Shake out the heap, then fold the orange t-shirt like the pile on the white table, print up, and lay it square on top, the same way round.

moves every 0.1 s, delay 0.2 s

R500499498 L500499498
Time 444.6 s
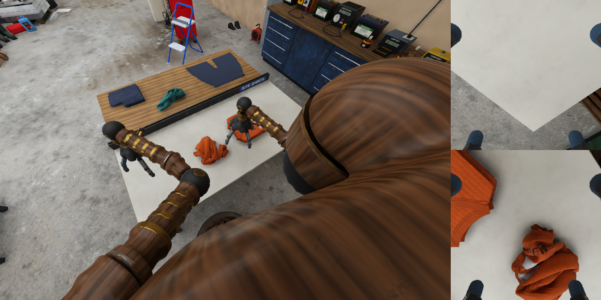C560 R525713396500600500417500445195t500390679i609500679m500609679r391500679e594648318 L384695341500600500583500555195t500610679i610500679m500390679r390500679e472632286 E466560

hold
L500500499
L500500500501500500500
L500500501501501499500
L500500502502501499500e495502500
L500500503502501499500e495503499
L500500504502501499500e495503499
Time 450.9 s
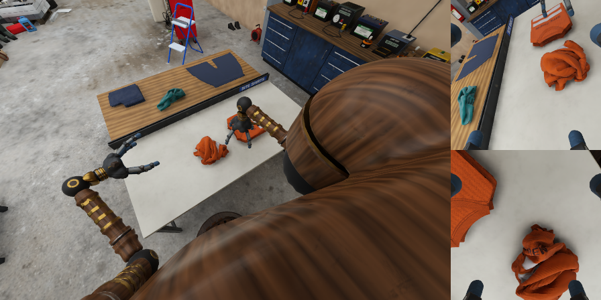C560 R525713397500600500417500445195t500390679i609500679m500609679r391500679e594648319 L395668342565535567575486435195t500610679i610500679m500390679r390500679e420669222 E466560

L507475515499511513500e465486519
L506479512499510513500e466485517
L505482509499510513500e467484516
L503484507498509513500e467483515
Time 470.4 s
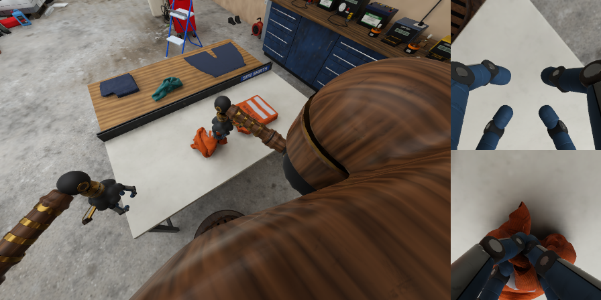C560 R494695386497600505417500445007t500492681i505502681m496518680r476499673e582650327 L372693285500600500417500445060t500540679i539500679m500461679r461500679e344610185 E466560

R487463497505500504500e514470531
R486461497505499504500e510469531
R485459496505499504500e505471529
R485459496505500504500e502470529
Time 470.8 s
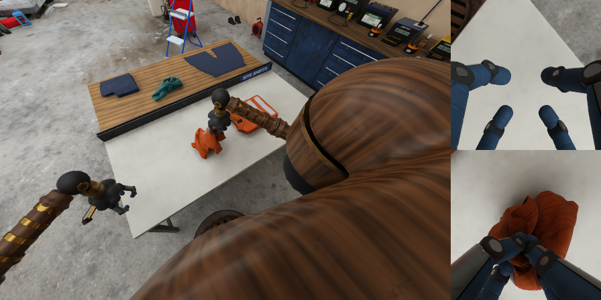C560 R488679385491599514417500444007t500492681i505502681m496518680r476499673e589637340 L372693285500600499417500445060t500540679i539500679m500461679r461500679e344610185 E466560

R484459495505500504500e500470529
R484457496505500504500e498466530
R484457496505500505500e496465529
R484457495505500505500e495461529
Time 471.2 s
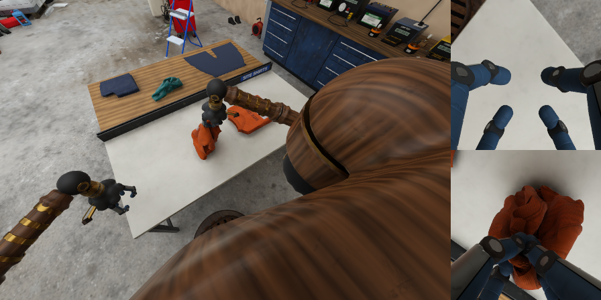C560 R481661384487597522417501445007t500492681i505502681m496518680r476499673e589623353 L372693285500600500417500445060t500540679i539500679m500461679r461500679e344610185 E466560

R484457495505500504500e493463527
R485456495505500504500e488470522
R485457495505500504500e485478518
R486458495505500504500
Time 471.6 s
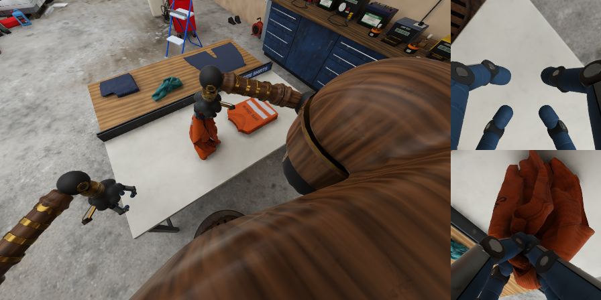C560 R473642382481594529417500445007t500492681i505502681m496518680r476499673e586607365 L372693285500600499417500445060t500540679i539500679m500461679r461500679e344610185 E466560

R487458494505500504500
R488459494505500504500e491466518
R489459495506499504500e498446520
R491460494506499504500e500445517
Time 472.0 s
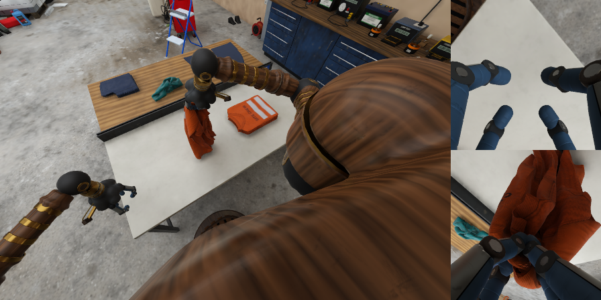C560 R467623380476590536417500445007t500492681i505502681m496519680r476499673e580596372 L372693285500600499417500445060t500540679i539500679m500461679r461500679e345610185 E466560

R492461494506500505500e495462511
R492461494506500505500e493469508
R491461494506500505500e494458507
R492461495506500505500e493460505
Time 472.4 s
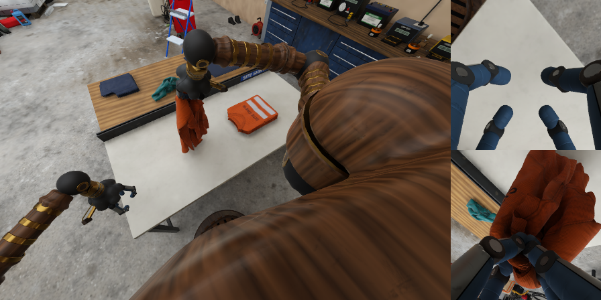C560 R462606378471585544417500444007t500492681i505502681m496519680r476499673e578576378 L372692285500600500417500445060t500540679i539500679m500461679r461500679e344610185 E466560

R493461495506500505500e492472504
R492461494506500505500e489478504 Le499502503
R492461495506500504500e492468503
R493461495506500504500e497455499
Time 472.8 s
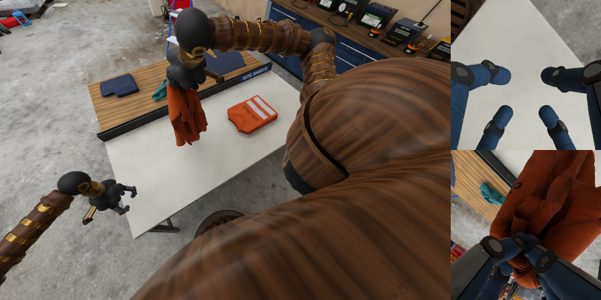C560 R458589377465578552417500445007t500492681i505502681m496518680r476499673e574561380 L372693285500600500417500445060t500540679i539500679m500461679r461500679e344610185 E466560

R493461494506500505500e496462498
R494461494506500505500e493475499
R494461495506499505500e490480498
R493462495506500505500e491480499
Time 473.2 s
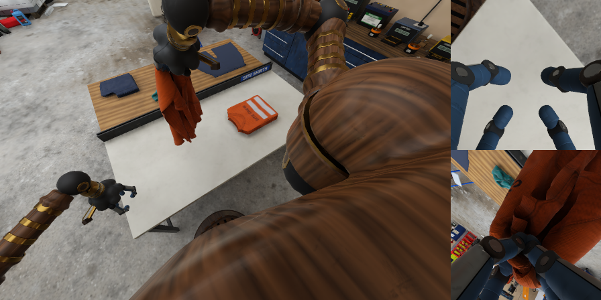C560 R454572375461571559417500445007t500492681i505502681m496518680r476499673e572545380 L372693285500600500417500445060t500540679i539500679m500461679r461500679e344610185 E466560

R494462495507500505500
R494462495507500504500
R495462495507500504500
R495461495506500505500
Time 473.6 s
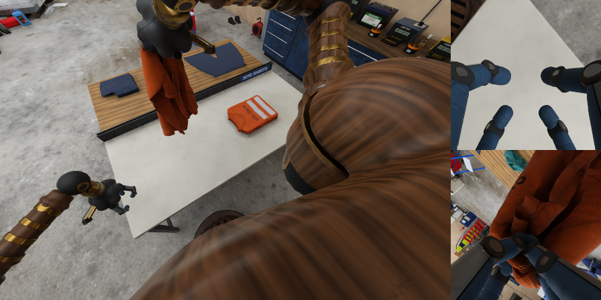C560 R451555373457563565417500444007t500492681i505502681m496518680r476499673e568535379 L372693285500600500417500445060t500540679i539500679m500461679r461500679e344610185 E466560

R495462495506500505500e494481496
R496462495507500505500e495480495
R497465495507500504500e496483496
R498478496504500503500e496491498
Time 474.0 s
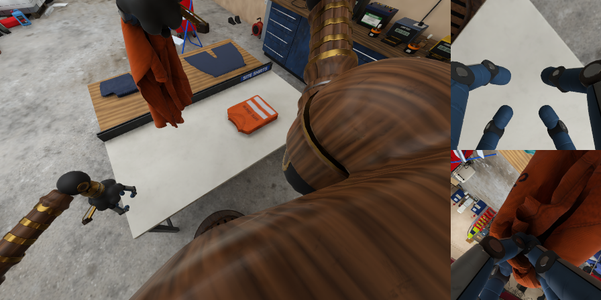C560 R448540372454555569417500444007t500492681i505502681m496518680r476499673e566529378 L372693285500600500417500445060t500540679i539500679m500461679r461500679e345610185 E466560

R500492498
hold
hold
hold
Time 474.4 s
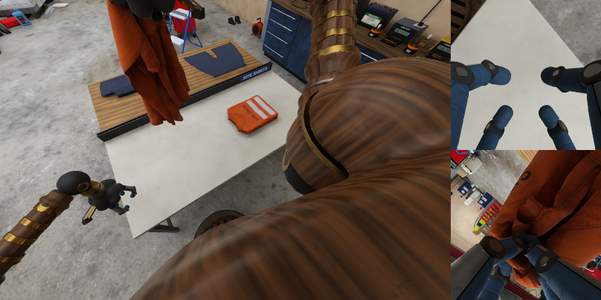C560 R447532371452551572417500444007t500492681i505502681m496518680r476499673e564523376 L372693285500600500417500445060t500540679i539500679m500461679r461500679e345610185 E466560

hold
R503499499
hold
hold
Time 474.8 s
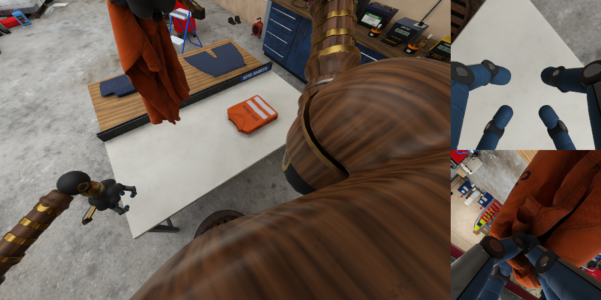C560 R447532371452550572417500444007t500492681i505502681m496518680r476499673e565523376 L372693285500600500417500445060t500540679i539500679m500461679r461500679e345610185 E466560

hold
hold
hold
hold
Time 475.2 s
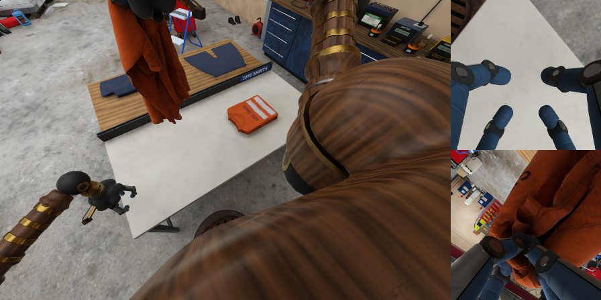C560 R447533371452550572417500444007t500492681i505502681m496518680r476499673e565523376 L372693285500600500417500445060t500540679i539500679m500461679r461500679e344610185 E466560

R502499498
hold
hold
hold
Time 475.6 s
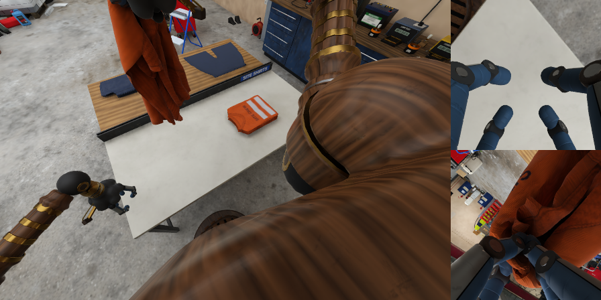C560 R447533371452550572417500444007t500492681i505502681m496518680r476499673e565523376 L372693285500600500417500445060t500540679i539500679m500461679r461500679e345610185 E466560

hold
hold
hold
hold
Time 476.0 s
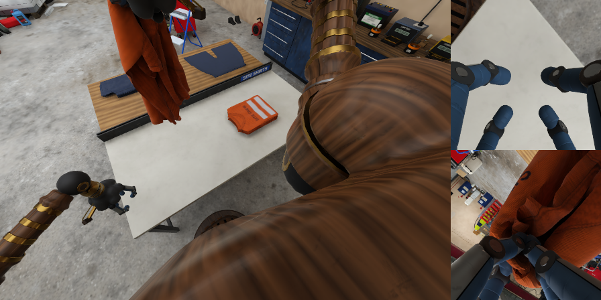C560 R447533371452550572417500444007t500492681i505502681m496518680r476499673e565523376 L372693285500600500417500445060t500540679i539500679m500461679r461500679e345610185 E466560

hold
hold
hold
hold
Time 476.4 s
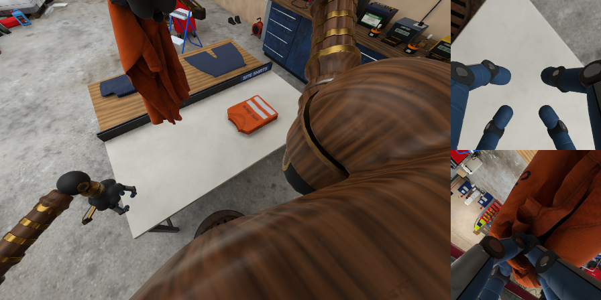C560 R447533371452550572417500444007t500492681i505502681m496518680r476499673e565523376 L372693285500600500417500445060t500540679i539500679m500461679r461500679e345610185 E466560

hold
hold
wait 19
R502546500
R502592500e503548513
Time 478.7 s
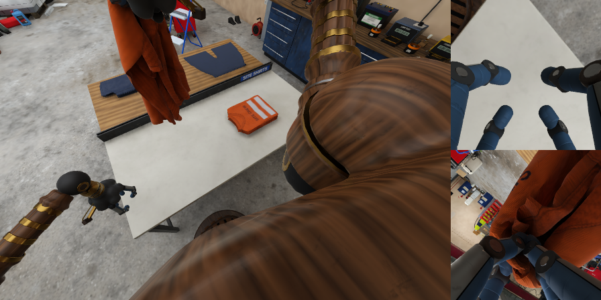C560 R447533371452550572417500444007t500492681i505502681m496518680r476499673e565523376 L372693285500600500417500445060t500540679i539500679m500461679r461500679e345610185 E466560

R502594499e501547511
R502550498
R501495499
R497436505
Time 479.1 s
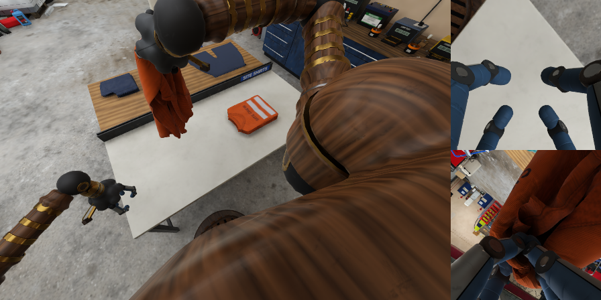C560 R447565371452550572417500445007t500492681i505502681m496518680r476499673e565540380 L372693284500600499417500445060t500540679i539500679m500461679r461500679e344610184 E466560

R493401510e498455489
R496453503e498477494
R504544493e501521505
R509597491e503550512
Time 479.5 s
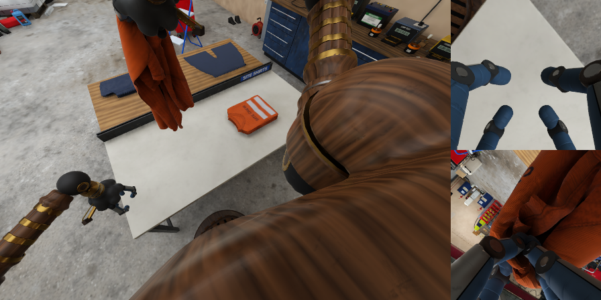C560 R445539374452551571417500444007t500492681i504503681m496518680r476499673e565527378 L373693285500600500417500445060t500540679i539500679m500461679r461500679e345610186 E466560

R509574493e500539508
R505525495
R499464501
R495413507e500460491
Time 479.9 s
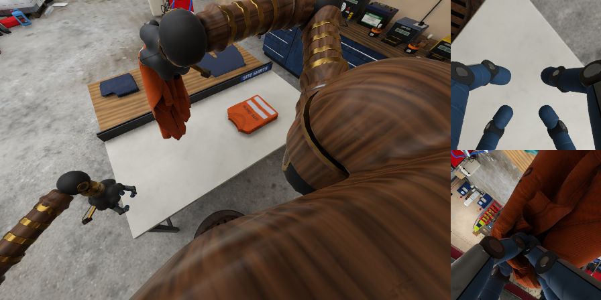C560 R447567371452550572417500445007t500492681i504503681m496518680r476499673e565541380 L372693284500600499417500445060t500540679i539500679m500461679r461500679e344610184 E466560

R494403507e498454488
R499479499e499491498
R505566493e503533509
R509596492e502550512
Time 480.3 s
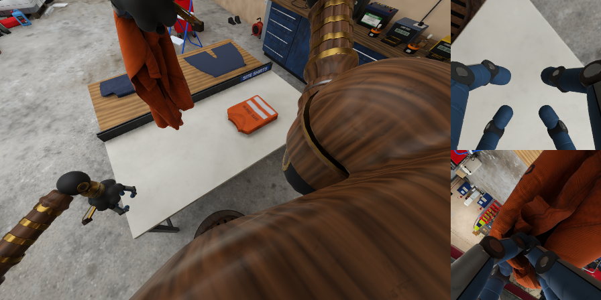C560 R445541374452551571417500444007t500492681i504503681m495518680r476499673e565528379 L373693285500600500417500445060t500540679i539500679m500461679r461500679e345610186 E466560

R508560494e500532507
R504508497e500504501
R498447503e500474494
R493403508e498455489
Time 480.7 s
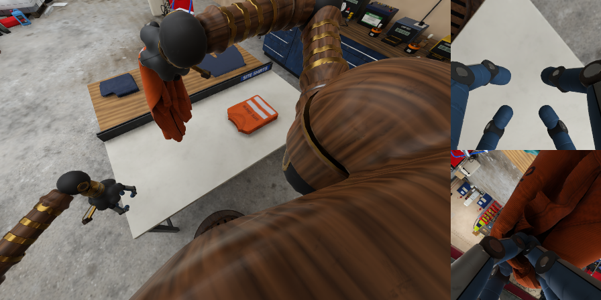C560 R447566371452550572417500444007t500492681i504503681m496518680r476499673e565540380 L372693284500600499417500445060t500540679i539500679m500461679r461500679e344610184 E466560

R496429502
R505507491
R509546490
R507531496
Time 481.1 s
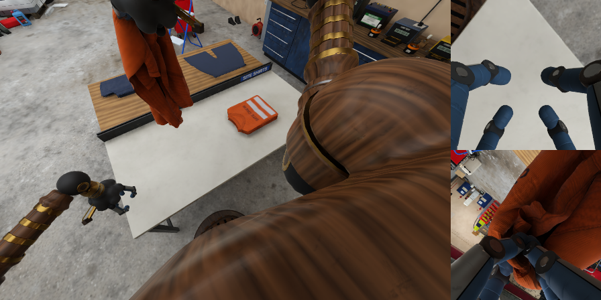C560 R446545373452551572417500444007t500492681i504503681m496518680r476499673e566529379 L373693285500600500417500445060t500540679i539500679m500461679r461500679e345610186 E466560

hold
hold
hold
R501499497
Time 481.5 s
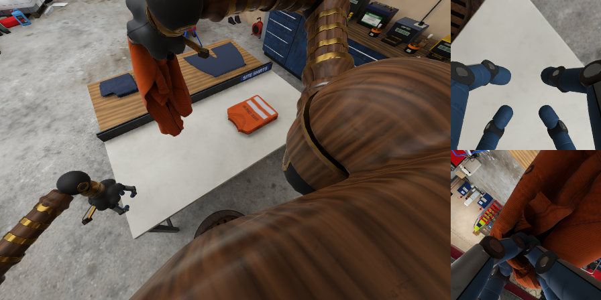C560 R447553371452550572417500444007t500492681i504503681m496518680r476499673e565533379 L372693284500600499417500445060t500540679i539500679m500461679r461500679e344610185 E466560

hold
hold
hold
R501499501
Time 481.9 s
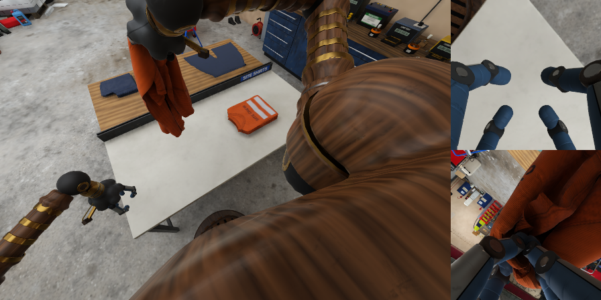C560 R447553371452550572417500444007t500492681i504503681m496518680r476499673e565533379 L372693285500600500417500445060t500540679i539500679m500461679r461500679e345610185 E466560

hold
hold
hold
hold
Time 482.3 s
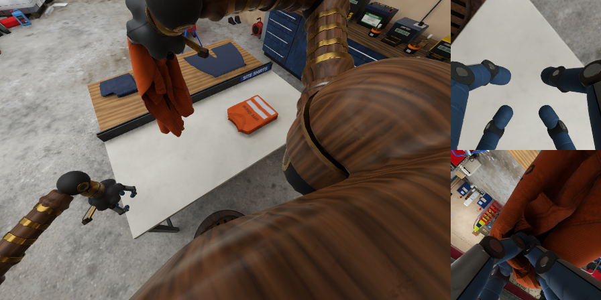C560 R447553371452550572417500444007t500492681i504503681m496518680r476499673e565533379 L372693285500600500417500445060t500540679i539500679m500461679r461500679e344610185 E466560

hold
hold
R507506483497500498500e501484496
R512513467494500496500e498471492
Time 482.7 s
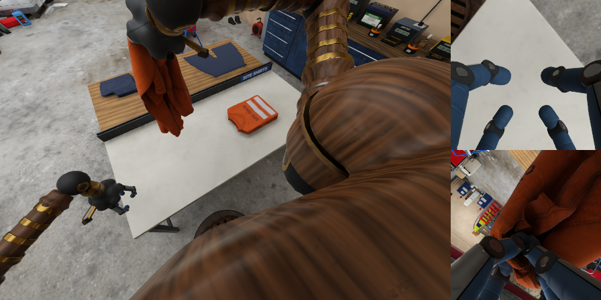C560 R447553371452550572417500444007t500492681i504503681m496518680r476499673e565533379 L372693285500600500417500445060t500540679i539500679m500461679r461500679e345610185 E466560

R513515462493500495500e491479495
R511517464492500495500e485492500
R509519468491500494500
R507519474491500494500
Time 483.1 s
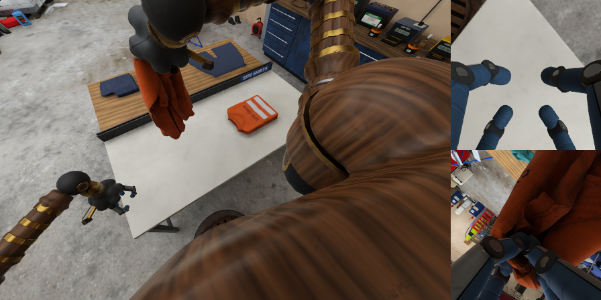C560 R452559357456560566417500444007t500492681i504503681m496518680r476499673e562524377 L372692285500600500417500445060t500540679i539500679m500461679r461500679e344610185 E466560

R504511485494500496500
hold
hold
R503499499
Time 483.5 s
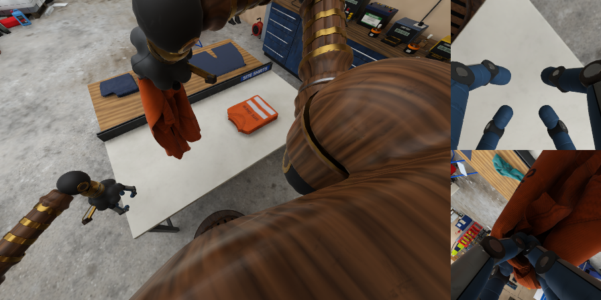C560 R453565349459568561417500444007t500492681i504503681m496518680r477499673e557524378 L373693285500600500417500445060t500540679i539500679m500461679r461500679e345610185 E466560

hold
hold
hold
hold
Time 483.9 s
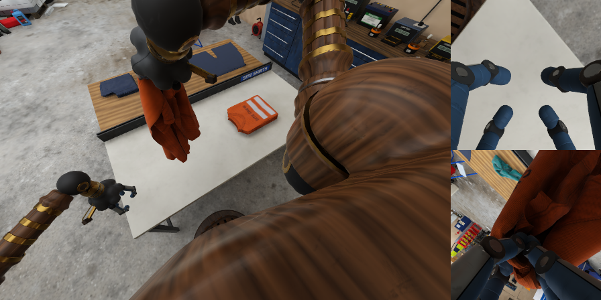C560 R453565350459568561417500444007t500492681i504503681m496518680r477499673e557524378 L372693285500600500417500445060t500540679i539500679m500461679r461500679e344610185 E466560

hold
R502499498
hold
hold
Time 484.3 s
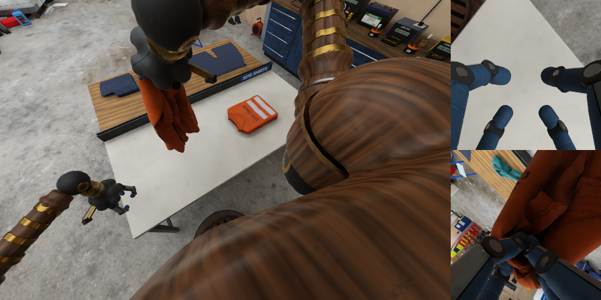C560 R453565350459568561417500444007t500492681i504503681m496518680r477499673e557524378 L372693285500600500417500445060t500540679i539500679m500461679r461500679e345610185 E466560

hold
hold
hold
hold
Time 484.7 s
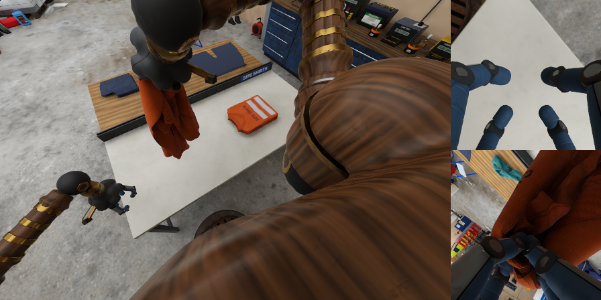C560 R453565349459568561417500444007t500492681i504503681m496518680r477499673e557524378 L372693285500600500417500445060t500540679i539500679m500461679r461500679e345610185 E466560

hold
hold
hold
hold
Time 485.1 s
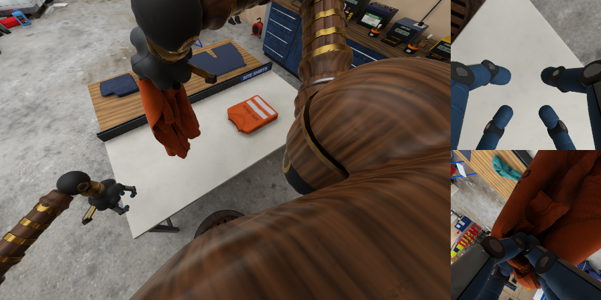C560 R453565349459568561417500444007t500492681i504503681m496518680r477499673e557524378 L372693285500600500417500445060t500540679i539500679m500461679r461500679e345610185 E466560

hold
hold
hold
hold
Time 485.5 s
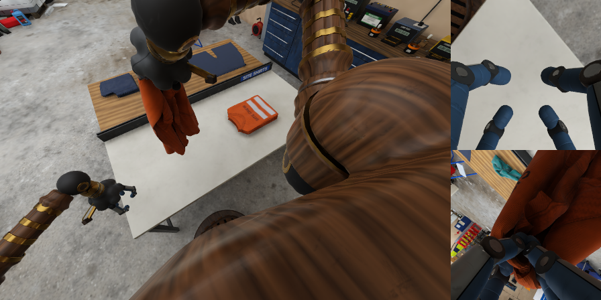C560 R453565349459568561417500444007t500492681i504503681m496518680r477499673e557524378 L372693285500600500417500445060t500540679i539500679m500461679r461500679e345610185 E466560

hold
hold
hold
hold
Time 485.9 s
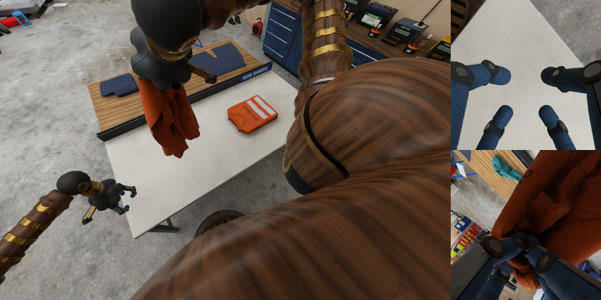C560 R453565349459568561417500444007t500492681i504503681m496518680r477499673e557524378 L372693285500600500417500445060t500540679i539500679m500461679r461500679e345610185 E466560

hold
hold
hold
hold
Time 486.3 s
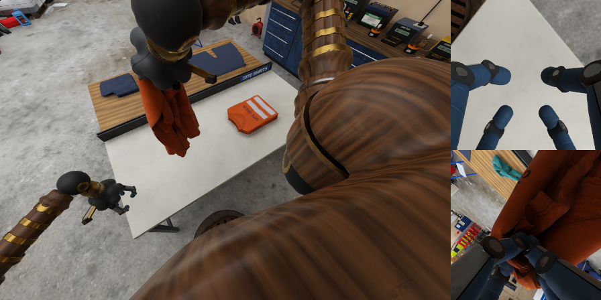C560 R453565349459568561417500444007t500492681i504503681m496518680r477499673e557524378 L372693285500600500417500445060t500540679i539500679m500461679r461500679e345610185 E466560

hold
hold
hold
hold
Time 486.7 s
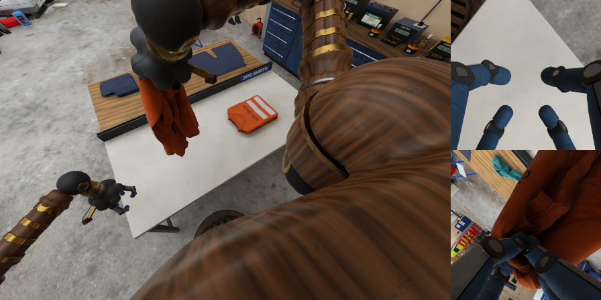C560 R453565349459568561417500444007t500492681i504503681m496518680r477499673e557524378 L372693285500600500417500445060t500540679i539500679m500461679r461500679e345610185 E466560

hold
R499511498497500498500
R497523498493500496500
R496528498492500495500e496510504
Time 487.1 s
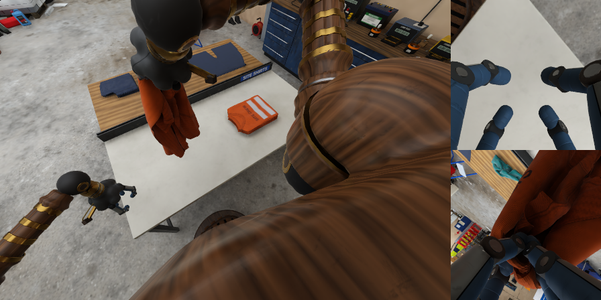C560 R453567349460570560417500444007t500492681i504503681m496518680r477499673e556525378 L372693285500600500417500445060t500540679i539500679m500461679r461500679e344610185 E466560

R497528498492500495500e501495498
R498529498492500495500e501499500
R498529499491500495500e497513504
R498530500491500495500
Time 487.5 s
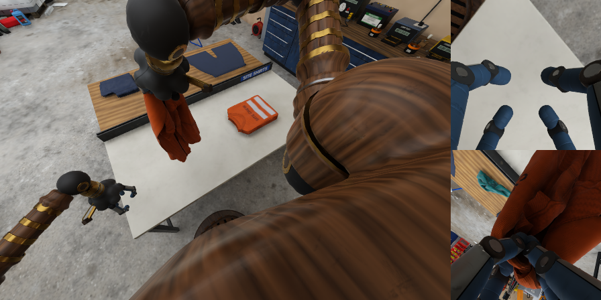C560 R451581349467579551417500445007t500492681i504503681m496518680r477499672e555526379 L373693285500600500417500445060t500540679i539500679m500461679r461500679e345610185 E466560

R499531501492500495500
R500533503494500496500
R499534503495500497500
R498535504496500498500e499524505
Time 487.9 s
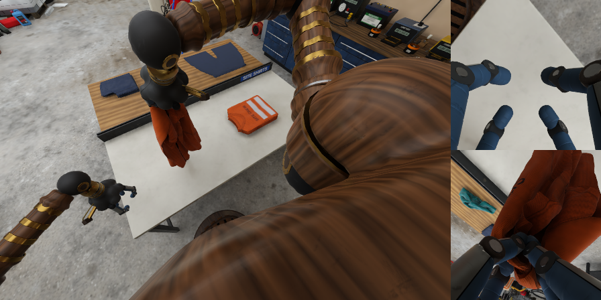C560 R450596349473587541416500445007t500492681i504503681m495518680r477499672e553536382 L373693285500600500417500445060t500540679i539500679m500461679r461500679e345610185 E466560

R498535505496500498500e498522503 L501499499
R497535506496499498500e500522503
R496536507496499498500
R496536508496500498500
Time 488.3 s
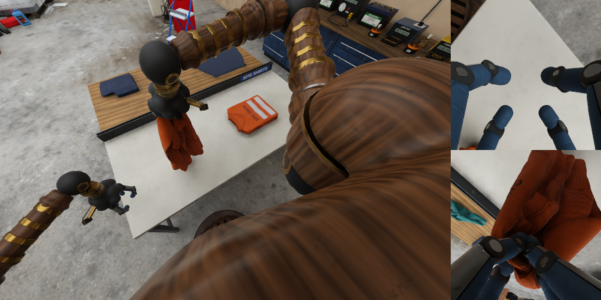C560 R448612352477591535417500445007t500492681i504503681m495518680r477499672e552545383 L372693285500600500417500445060t500540679i539500679m500461679r461500679e345610185 E466560

R495534509497500498500e498534503
R494532510e498533502
R494532510
R494530511501500501500
